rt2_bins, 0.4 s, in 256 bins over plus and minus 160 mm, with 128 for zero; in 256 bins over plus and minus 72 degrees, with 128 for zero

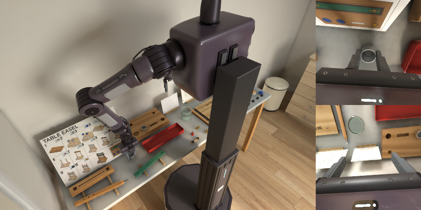R 368 -73 1032, 0 0 -100, 0 100 0, 110. L 248 356 784, 1 1 -100, 0 -100 -1, 35. Base. Camera -460 570 1797, 64 -39 -66, -57 -82 -7

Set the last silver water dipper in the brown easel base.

0 128 128 128 128 128 128 0 133 121 174 128 128 128 198 128 128 128
